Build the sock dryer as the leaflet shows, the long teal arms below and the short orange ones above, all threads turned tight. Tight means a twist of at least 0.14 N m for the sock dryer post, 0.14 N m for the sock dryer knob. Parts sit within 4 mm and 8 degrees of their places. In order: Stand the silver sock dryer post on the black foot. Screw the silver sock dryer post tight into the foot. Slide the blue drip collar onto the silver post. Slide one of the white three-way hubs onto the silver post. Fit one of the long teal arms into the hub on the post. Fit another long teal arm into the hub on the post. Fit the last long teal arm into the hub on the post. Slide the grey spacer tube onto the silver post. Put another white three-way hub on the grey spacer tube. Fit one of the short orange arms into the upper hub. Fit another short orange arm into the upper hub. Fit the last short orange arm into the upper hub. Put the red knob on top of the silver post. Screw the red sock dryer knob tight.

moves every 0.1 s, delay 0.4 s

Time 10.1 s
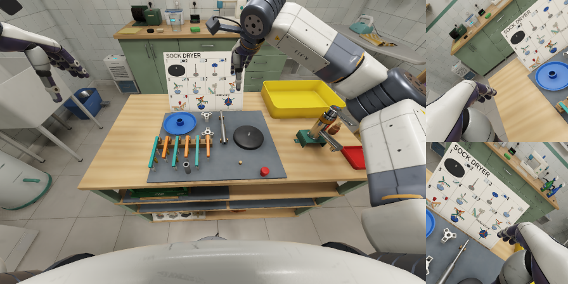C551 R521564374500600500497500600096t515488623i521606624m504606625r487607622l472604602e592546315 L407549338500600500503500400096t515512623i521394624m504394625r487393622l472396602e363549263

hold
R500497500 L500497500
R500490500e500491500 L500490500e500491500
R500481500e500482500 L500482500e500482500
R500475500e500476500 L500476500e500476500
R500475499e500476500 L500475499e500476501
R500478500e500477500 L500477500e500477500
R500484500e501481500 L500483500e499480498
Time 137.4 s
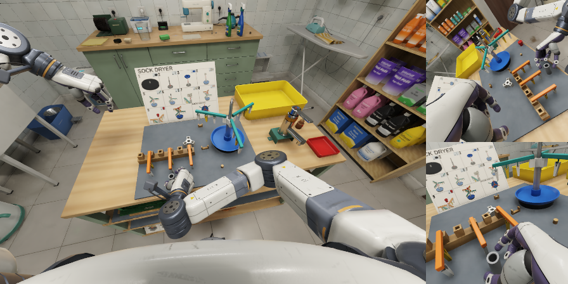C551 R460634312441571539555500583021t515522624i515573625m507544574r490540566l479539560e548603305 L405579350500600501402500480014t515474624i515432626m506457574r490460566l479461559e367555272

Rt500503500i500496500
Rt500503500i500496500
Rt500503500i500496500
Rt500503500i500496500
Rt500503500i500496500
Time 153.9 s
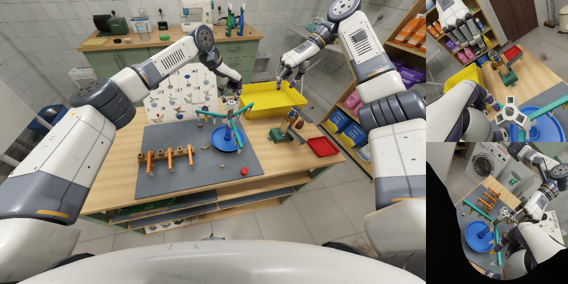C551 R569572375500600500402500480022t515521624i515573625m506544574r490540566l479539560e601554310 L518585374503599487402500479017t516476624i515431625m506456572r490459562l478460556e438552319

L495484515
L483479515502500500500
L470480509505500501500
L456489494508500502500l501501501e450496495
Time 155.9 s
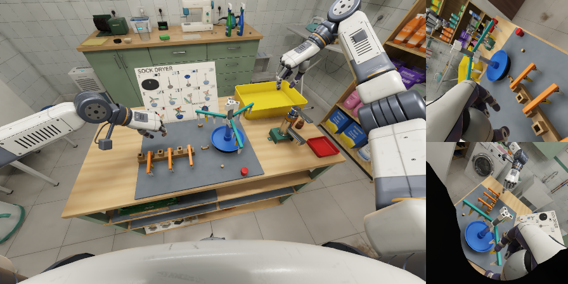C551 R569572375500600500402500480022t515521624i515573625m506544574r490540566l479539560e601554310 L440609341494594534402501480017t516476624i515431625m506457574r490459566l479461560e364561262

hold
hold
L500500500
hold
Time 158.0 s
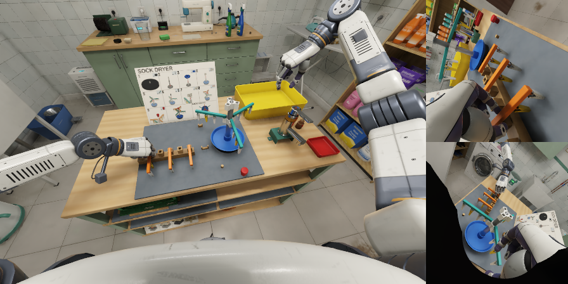C551 R569571375500600500402500480022t515521624i515573625m506544574r490540566l479539560e601554310 L430630336493592539402500481005t515468625i515439626m506457574r490459566l478461560e361563253

L500501500t502481492i504520491m500500497r500500498l501500497
Lt504471486i506530484r500500497
Lt504469484i505531483m500500497
L500495498t504469485m500500497r500500497l501500497
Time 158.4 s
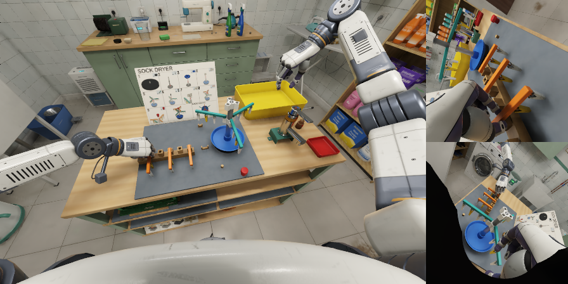C551 R569571375500600500402500480022t515521624i515573625m506544574r490540566l479539560e601554310 L430630336493592539402501481001t515465625i516442627m506457574r490459566l478461560e361563254

L500485499m500500497r500500497
L500471499i506531484m500500497
L500460499m500500497r500500497l500500498
L511453502500496500500
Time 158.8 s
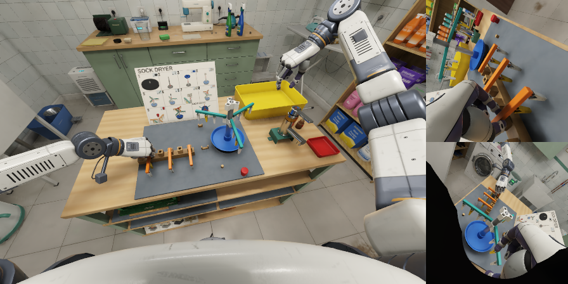C551 R569571375500600500402500480022t515521624i515573625m506544574r490540566l479539560e601554310 L430630336493592539402501481000t514463624i516443625m506457571r490459562l479461557e361563253

L528450508500491500500m500500497r500499497l500500498
L547453514499487500500
L558462517499483500500m500500497l500499499e520503559
L565467518499481500500t506469486m500499498r499499499l500499499
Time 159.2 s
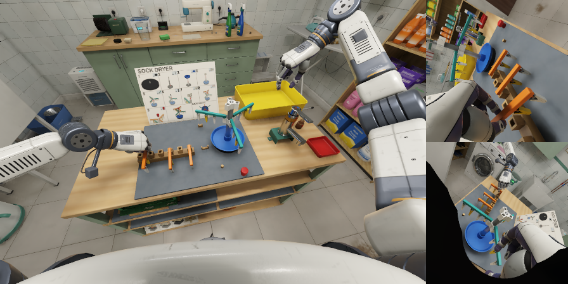C551 R569571375500600500402500480022t515521624i515573625m506544574r490540566l479539560e601554310 L432615336492592539402501479000t514463624i516443625m506456567r491460559l479461554e361559252

L566468518500480499500
L565468518500480499500
L564468517499480499500t506469485m500499499r500499499l500499499e561487570
L565468517499480500500
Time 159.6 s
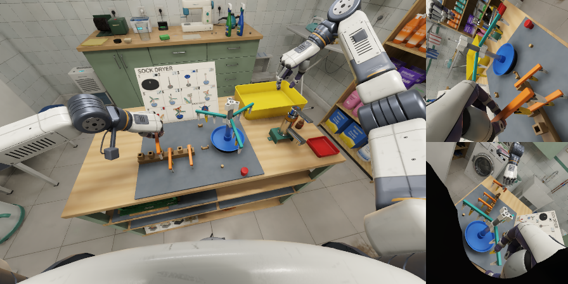C551 R569572375500600500402500480022t515521624i515573625m506544574r490540566l479539560e601554310 L453599342484592535409500458000t514463624i516443625m507456564r490459557l479460552e369560274

L565468518500480500500
L566468518500480500500
L565469517500481499500
L566471517500481499500e585472524
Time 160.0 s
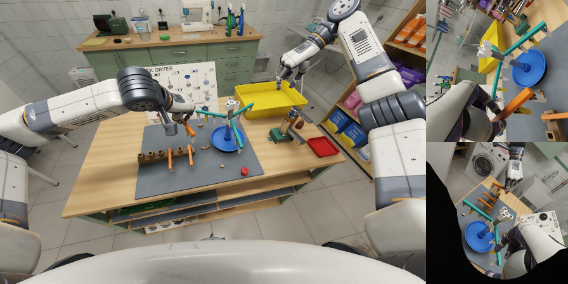C551 R569572375500600500402500480022t515521624i515573625m506544574r490540566l479539560e601554310 L479586349475593528424500435000t514463624i516443625m507455563r490458556l478459551e393556303

L567476518500480499500e586472514
L568485519500480500500e587473504
L566496519500480500500e584469493
L544506517500484499500e558473490
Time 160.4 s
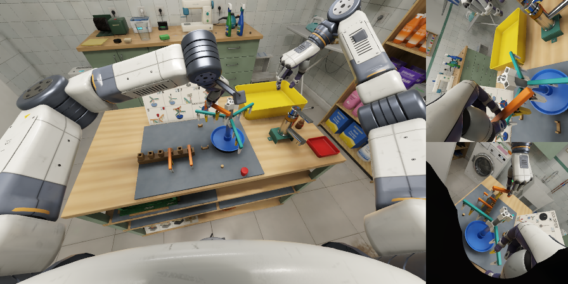C551 R569572375500600500402500480022t515521624i515573625m506544574r490540566l479539560e601554310 L506573356469593520445500416000t514463624i516443626m507455563r490457556l478459551e426546317

L512515514501491499500e520484494
L491516509e494492499
L489509505e492498501
L496502502500500499500
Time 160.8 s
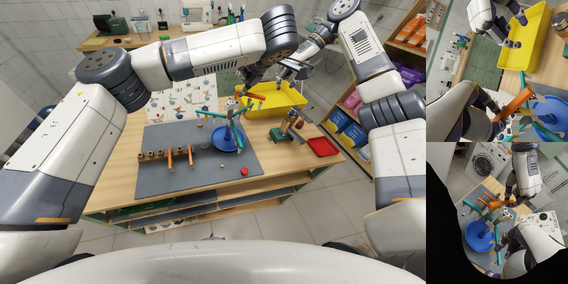C551 R569572375500600500402500480022t515521624i515573625m506544574r490540566l479539560e600554310 L530570362465593510470499404000t514463624i516443626m507455563r490457556l478459551e458534316

Lt507470485l500499500
hold
hold
hold
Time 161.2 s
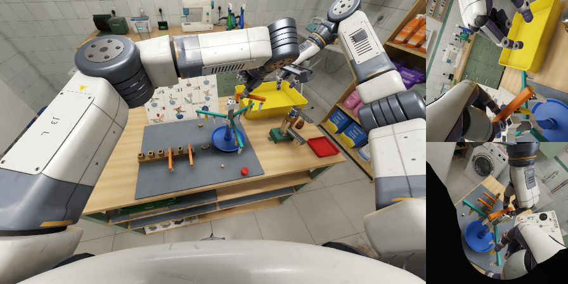C551 R569571375500600500402500480022t515521624i515573625m506544574r490540566l479539560e602554310 L529574365465593510473500404000t514463624i516443626m507455563r490457556l478459551e458533316

hold
L499500500
hold
hold
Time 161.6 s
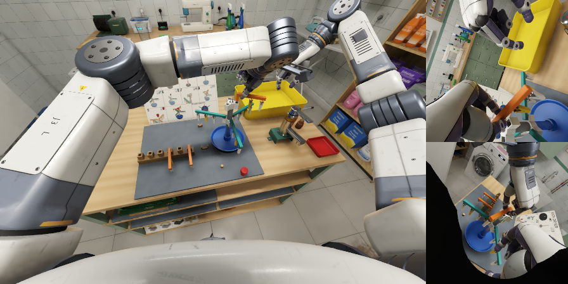C551 R569571375500600500402500480022t515521624i515573625m506544574r490540566l479539560e601554310 L528574365465593509473500404000t516463624i516443626m507455563r490457556l478458551e457533316

hold
L500501500
L500503500502502499500
L500505500503503498500
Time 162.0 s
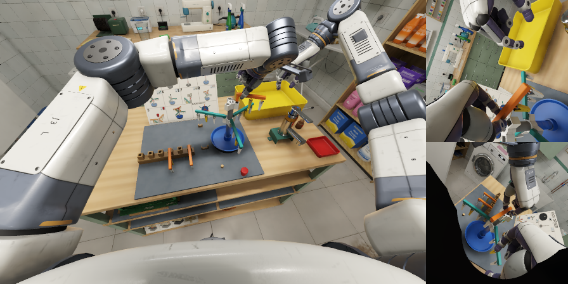C551 R569571375500600500402500480022t515521624i515573625m506544574r490540566l479539560e601554310 L528574365465593509473500404000t516463624i516443626m507455563r490457556l478458551e457533316

L500506500502503498500
L500506499501502498500
L500505499
L500505500
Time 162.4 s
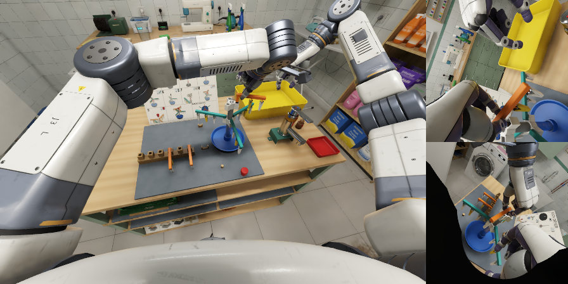C551 R569571375500600500402500480022t515521624i515573625m506544574r490540566l479539560e601554310 L528575365467594512471502404000t517463624i516443626m507455563r490457556l478458551e455533317

L500506500
L500506500t504471486
L500506500
L500506500
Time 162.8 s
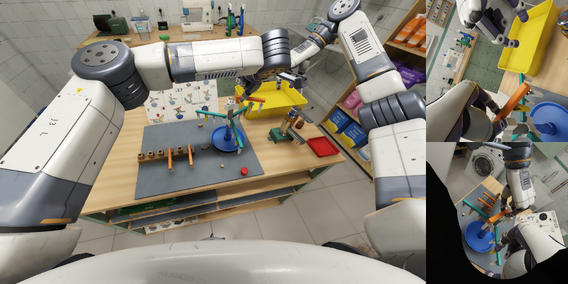C551 R569571375500600500402500480022t515521624i515573625m506544574r490540566l479539560e601554310 L528577365469594514469504405000t517463624i516443626m507455563r490457556l478458551e454535317

L500506500
L500505500
L500505500
L500505500
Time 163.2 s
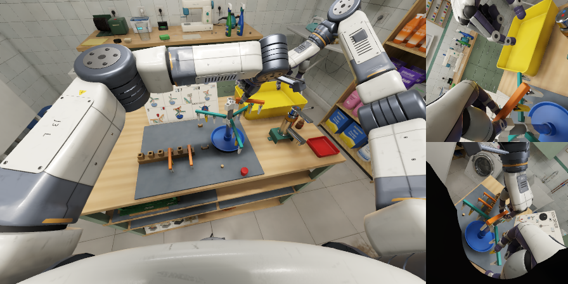C551 R569571375500600500402500480022t515521624i515573625m506544574r490540566l479539560e601554310 L528580365469594514469504405000t517463624i516443626m507455563r490457556l478458551e454536317

hold
L500502500
hold
hold
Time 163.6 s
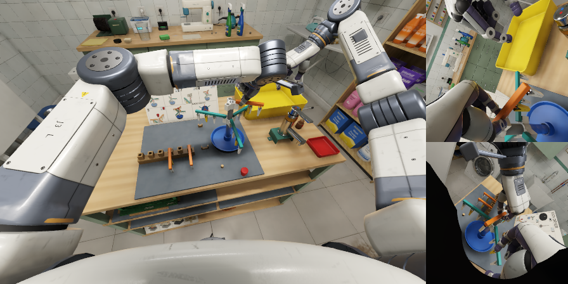C551 R569571375500600500402500480022t515521624i515573625m506544574r490540566l479539560e601554310 L528582365469594514469504405000t517463624i516443626m507455563r490457556l478458551e454537318

Rt500504500i500496500 Lt502479492i504523490
Lt500494498i501507498
Rt500504500i500495500 Lt500501500i499499500
Ri500498500 Lt500503500i498497500
Rt500506499i500493499m500500498r500500498l500500499 Lt500505500i499495500m500500501
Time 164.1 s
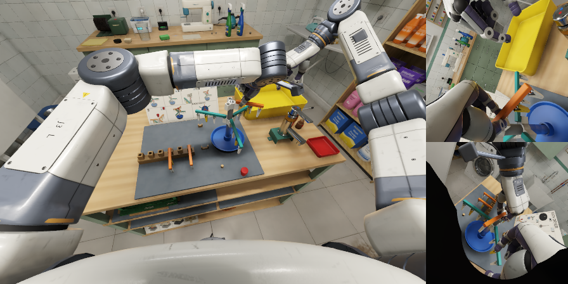C551 R569571375500600500402500480022t515521624i515573625m506544574r490540566l479539560e601554310 L528582365469594514469504405000t516463624i516443626m507455563r490457556l478458551e454538318

Rt500501500i500497500m500499500r500501500l501500500 Lt500510500i499491499m500499503r500502503l500500503
Rt500506499i501492498m500500499r500500498l500500499 Lm500502506r500502506l501502505
Rt499498501i499503501m500500502r500500501l500500501 Lt500505500i500496499m500502508r500501504l501503506
Lt499501500i500499500r500500502l500501503
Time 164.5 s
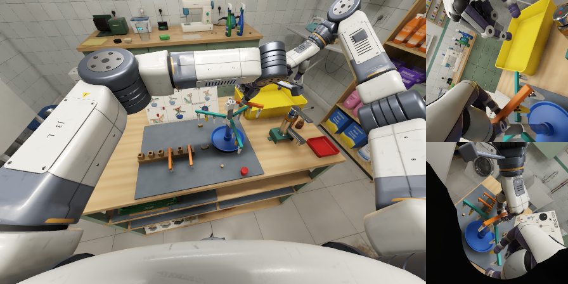C551 R569571375500600500402500480015t515526624i516568625m506544574r490540566l479539560e601554310 L528582365469594514469504405004t516466624i515440626m507455563r490457556l478458551e454538318

Ri499505501 L500500500m500499503r500500502l500500502
Lm500500502l500500502
Li500501500m499500502r500500502l501501503
Lr500500502
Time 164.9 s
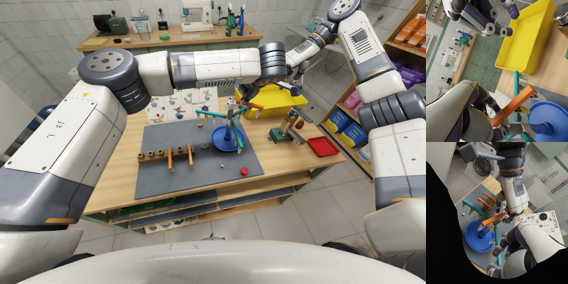C551 R569571375500600500402500480010t515529624i515564625m506544574r490540565l478539559e601554310 L528582365469594514469504405015t516474624i515432625m507457570r490459561l478460556e454538318

Lm500500502r500500502
L501498500r500500502
L504489499m500500501
L507479497r500500501
L505469493500503499500e500481496
R498500498 L494467491499506498500
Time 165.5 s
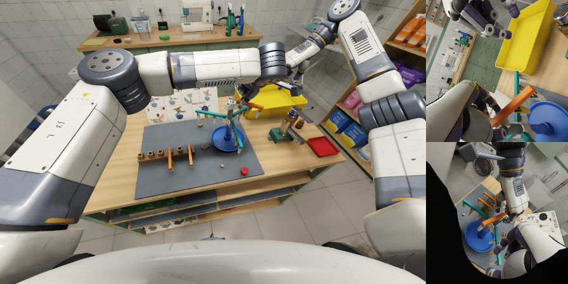C551 R569571375500600500402500480014t515526625i515567625m507544575r490540566l478539560e601554310 L528582365469594514469504405015t515474624i515432625m506457574r490459564l479461560e454538318

R490499492e508501494 L465479491498511497500
R479500483501500500500e515505490 L439496492497515496500
R464500472502500500500e519511486 L424505493497517495500
R453501463502500500500e517516486 L423507492496517495500
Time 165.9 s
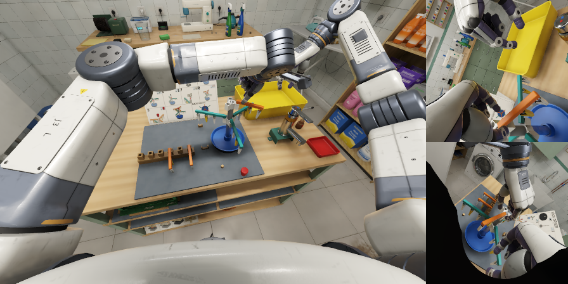C551 R569572374500600500402500480014t515526625i515567625m507544575r490540566l478539560e601554310 L530573363470594515467504406015t515474624i515432625m506457574r490459566l479461560e452531316

R449501458502500501500e513513489 L424507492496517496500
R447502458502500501500e507511493 L427506492495517496500
R444507460502500502500 L425506492495517496500
R440513465503500502500 L424506493495517496500
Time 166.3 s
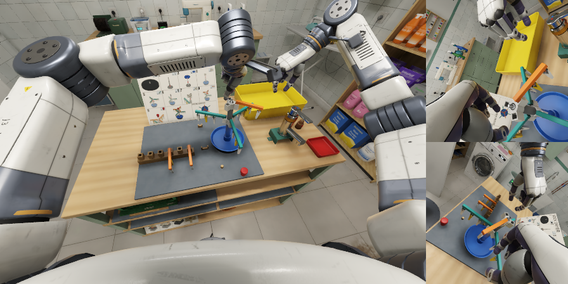C551 R558572366500600502402501480014t515526625i515567625m507544575r490540566l478539560e608558305 L507571360479596517448504415015t515474624i515432625m506457574r490459566l479461560e418536314

R438521473502500501500e482520510 L425507494495517497500
R438527480502500501500 L426507494494517497500
R440533487502500501500 L426506494494517497500
R443536493503500501500 L427506494495518498500
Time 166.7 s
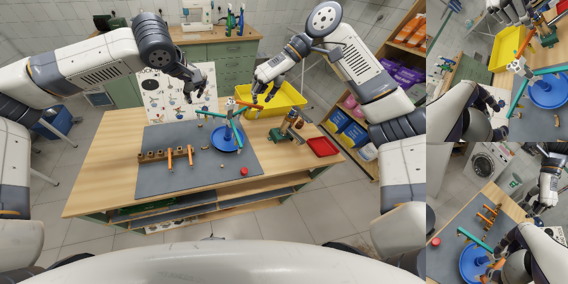C551 R536574350499600506402500481014t515526625i515567625m507544575r490540566l478539560e608563304 L477573357488598515429502429015t515474624i515432625m506457574r490459566l479461560e387545298

R444540499 L426506494495518498500
R445542503502500501500 L427506493494517498500e485504475
R445544504503500501500 L429506494494517499500e491500483
R447544504503500501500 L436505495495516500500
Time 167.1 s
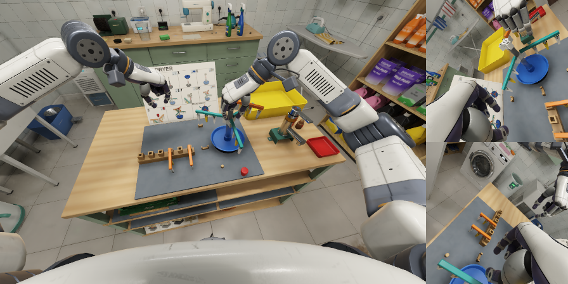C551 R511585343499600509402501481014t515526625i515567625m507544575r490540566l478539560e597571310 L447576354495599510415501448015t515474624i515432625m506457574r490459566l479461560e372551280

R451544504 L449505496496512500500
R459544504502500501500 L465503497497509500500
R474539503 L482502498498505501500
R490530502
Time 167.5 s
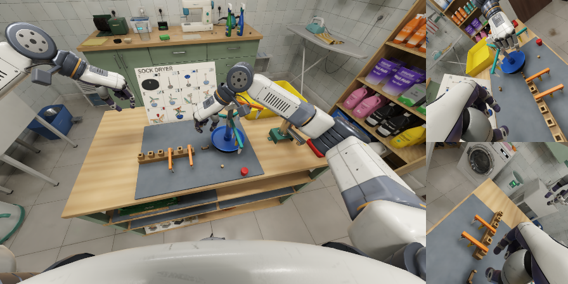C551 R488603343498599512402501480014t515526625i515567625m507544575r490540566l478539560e581580314 L417578351500600504405501470015t515474624i515433625m506457574r490459566l479461560e367553272

R500517501 L501500500
hold
hold
hold
